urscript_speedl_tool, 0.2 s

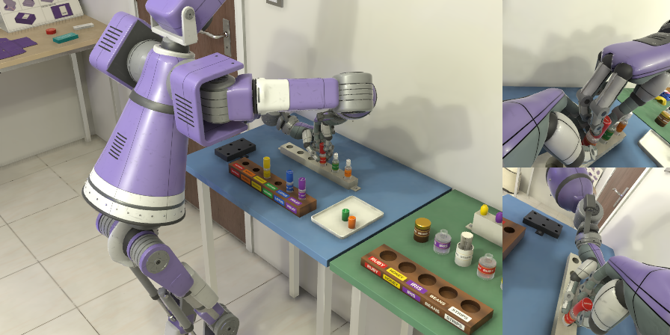R 189 957 1735, 0 100 0, -36 0 93, 11, tips 13 35 123, 24 61 124, 6 60 125, -10 43 56. L 187 998 1742, 24 53 -81, -96 0 -28, 14, tips 15 -31 124, 24 -60 125, 7 -60 125, -10 -43 56. Base. Camera 1868, -2 51 86, 100 3 0

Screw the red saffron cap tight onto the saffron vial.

speedl(in_tool([0.003, 0.000, -0.001, 0.00, 0.01, 0.40]), a=5) # right
rq_move(255) # right
set_thumb([0.000, 0.000, 0.000]) # right
set_index([0.000, 0.000, 0.000]) # right
set_middle([0.000, 0.000, 0.000]) # right
set_ring([0.000, 0.000, 0.000]) # right
speedl(in_tool([0.000, 0.000, 0.000, 0.00, 0.00, 0.00]), a=5) # left
rq_move(255) # left
set_thumb([0.000, 0.000, 0.000]) # left
set_index([0.000, 0.000, 0.000]) # left
set_middle([0.000, 0.000, 0.000]) # left
set_ring([0.000, 0.000, 0.000]) # left
set_base([0.000, 0.000, 0.00])
